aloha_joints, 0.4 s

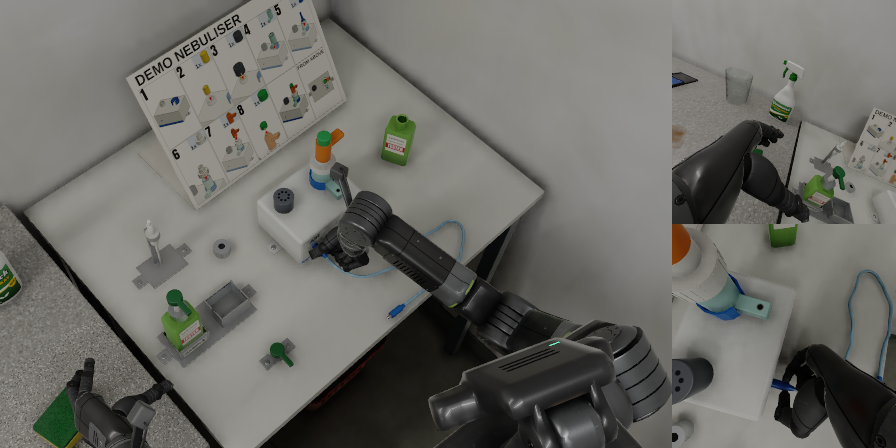R joints 29 14 -23 90 19 -97 127, 527 -152 35, 34 59 -73, -3 -77 -64, 5, tips 15 33 106, 18 60 108, 6 45 62, -10 43 56, -22 42 51. L joints 0 29 11 136 30 -71 76, 439 262 231, 53 -63 -57, -77 -64 0, 96, tips 15 12 123, 21 -106 124, 4 -106 125, -13 -107 122, -28 -104 102. Torso joints 398. Base. Camera -30 298 1322, 39 -34 -85, -60 -80 5
[-0.004, 0.514, 0.184, 2.371, 0.532, -1.243, 1.331, 1.00, 0.015, 0.012, 0.123, 0.021, -0.106, 0.124, 0.004, -0.106, 0.125, -0.013, -0.107, 0.122, -0.028, -0.104, 0.102, 0.509, 0.244, -0.408, 1.568, 0.329, -1.698, 2.214, 0.05, 0.015, 0.033, 0.106, 0.018, 0.060, 0.108, 0.006, 0.045, 0.062, -0.010, 0.043, 0.056, -0.022, 0.042, 0.051, 0.398, 0.000, 0.000, 0.000]

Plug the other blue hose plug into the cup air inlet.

[-0.004, 0.514, 0.184, 2.371, 0.532, -1.243, 1.331, 1.00, 0.015, 0.012, 0.123, 0.021, -0.106, 0.124, 0.004, -0.106, 0.125, -0.013, -0.107, 0.122, -0.028, -0.104, 0.102, 0.444, 0.322, -0.372, 1.778, 0.371, -1.809, 2.186, 0.15, 0.016, 0.027, 0.106, 0.017, 0.068, 0.108, 0.006, 0.044, 0.072, -0.010, 0.041, 0.064, -0.021, 0.039, 0.056, 0.398, 0.000, 0.000, 0.000]
